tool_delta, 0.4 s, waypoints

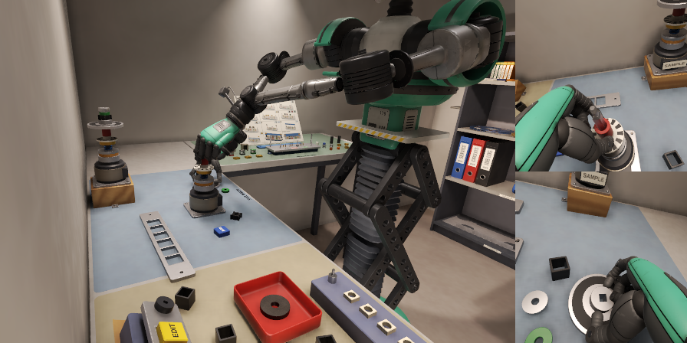R -168 404 1054, 2 94 -34, -100 0 -4, 23, tips 16 20 106, 17 73 108, 6 44 74, -10 41 66, -21 39 60. L -142 251 859, -28 93 25, 67 0 74, 9, tips 16 -29 124, 15 -63 125, 7 -44 66, -10 -42 59, -21 -41 53. Base. Camera 408, 2 31 95, 100 -5 0

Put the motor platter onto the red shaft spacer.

R500500500500500500497t501503500i500495499m500500499r500500499l500500499 L500500501500500499505t500504500i500496500m500500500r500500500l500500500 B500500500
